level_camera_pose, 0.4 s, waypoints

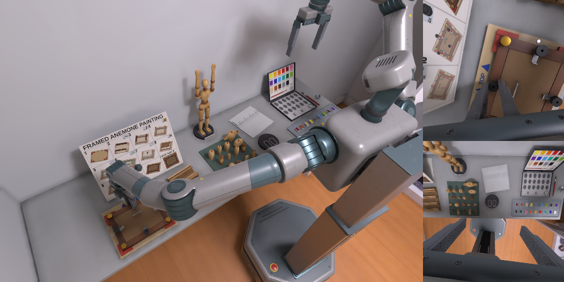R 402 532 965, 0 100 0, 89 0 46, 128. L -317 1082 533, 0 100 0, 85 0 -53, 24. Base. Camera 1132, 4 76 65, 100 -5 0
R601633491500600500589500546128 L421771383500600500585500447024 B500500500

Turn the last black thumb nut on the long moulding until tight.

L421770383500600500493500400000
